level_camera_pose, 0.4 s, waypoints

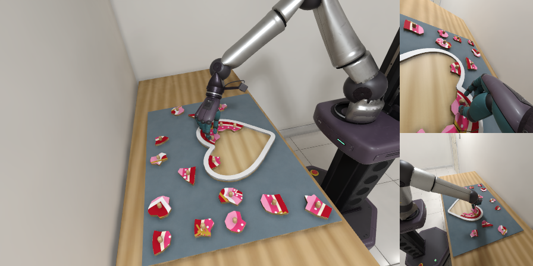R -7 512 595, 2 100 -2, -56 0 -83, 14, tips 15 28 125, 15 68 126, 7 44 67, -10 41 59, -22 41 54. Base. Camera 561, -7 64 76, 99 11 0
R498628399502600498444500417014t500500500i500500500m500500500r500500500l500500500 B500500500

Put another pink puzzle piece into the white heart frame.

R523622370501600499448500414015t500498500m499499507r500499506l500499505
